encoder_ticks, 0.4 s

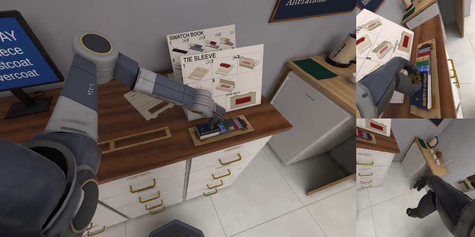R joints 13 105 77 122 -78 -114 -120, 252 -451 239, 0 0 -100, 99 -17 0, 63, tips 15 8 124, 24 85 125, 6 86 125, -10 40 66, -21 39 60. L joints 21 98 -119 89 61 -38 65, 550 29 61, 0 1 -100, -91 41 0, 18, tips 16 -30 124, 24 -63 125, 6 -64 125, -10 -41 57, -22 -41 51. Torso joints 756. Base. Head 21 50. Camera 107 28 602, 60 23 -77, 36 -93 0
2198,3240,2922,3437,1160,751,681,63,15,8,124,24,85,125,6,86,125,-10,40,66,-21,39,60,2286,3160,695,3060,2741,1615,2787,18,16,-30,124,24,-63,125,6,-64,125,-10,-41,57,-22,-41,51,756,0,0,2048,2287,2618

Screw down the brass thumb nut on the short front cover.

2198,3240,2922,3438,1160,751,681,62,15,7,124,24,86,125,7,86,125,-10,40,66,-21,39,60,2287,3160,696,3058,2747,1618,2780,24,16,-28,124,24,-67,125,6,-67,125,-9,-41,57,-21,-40,52,756,0,0,2048,2288,2617
